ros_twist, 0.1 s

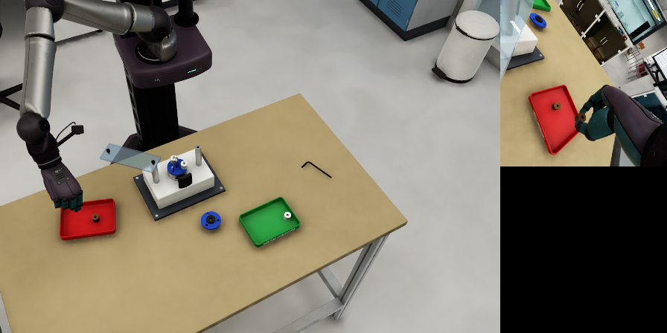R 524 -399 96, 4 -13 -99, 95 31 0, 6, tips 16 32 124, 15 60 125, 7 45 63, -10 43 56, -22 42 51. Base. Camera 1347 -325 1255, -52 29 -80, 43 90 5

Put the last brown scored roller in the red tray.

twist: {linear: {x: 0.000, y: 0.000, z: -0.026}, angular: {x: 0.00, y: 0.00, z: 0.00}}
gripper: {position: 0.000}
thumb: {thumb_x: 0.000, thumb_y: 0.000, thumb_z: 0.000}
index: {index_x: 0.000, index_y: 0.000, index_z: 0.000}
middle: {middle_x: 0.000, middle_y: 0.000, middle_z: 0.000}
ring: {ring_x: 0.000, ring_y: 0.000, ring_z: 0.000}
little: {little_x: 0.000, little_y: 0.000, little_z: 0.000}
cmd_vel: {linear: {x: 0.000, y: 0.000}, angular: {z: 0.00}}
